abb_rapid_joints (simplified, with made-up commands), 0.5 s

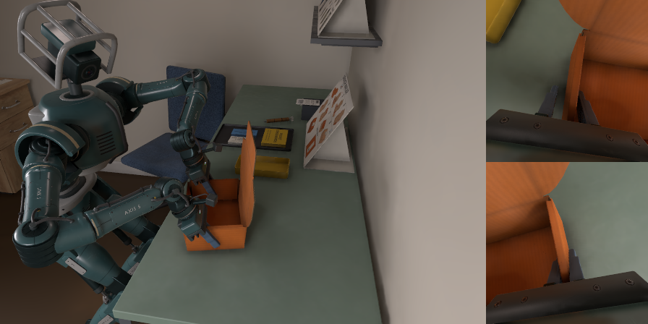R joints 72 65 -75 115 61 -67 43, 512 -266 810, 52 10 -85, 17 -98 -1, 9. L joints 105 6 -109 100 76 -76 105, 459 -28 812, 42 6 -90, 15 -99 0, 34. Torso joints 246. Base. Camera 693 -1021 1506, -12 86 -50, 99 13 0
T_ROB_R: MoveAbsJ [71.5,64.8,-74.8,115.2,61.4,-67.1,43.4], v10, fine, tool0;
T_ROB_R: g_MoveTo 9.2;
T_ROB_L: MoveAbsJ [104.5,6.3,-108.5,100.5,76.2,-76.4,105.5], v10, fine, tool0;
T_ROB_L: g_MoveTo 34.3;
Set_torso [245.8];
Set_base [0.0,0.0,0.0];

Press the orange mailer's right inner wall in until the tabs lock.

T_ROB_R: MoveAbsJ [69.1,64.2,-76.2,114.7,57.4,-65.1,45.7], v40, fine, tool0;
T_ROB_R: g_MoveTo 19.2;
T_ROB_L: MoveAbsJ [104.4,6.2,-108.5,100.0,76.4,-76.5,105.0], v10, fine, tool0;
T_ROB_L: g_MoveTo 34.2;
Set_torso [245.0];
Set_base [0.2,0.0,0.0];
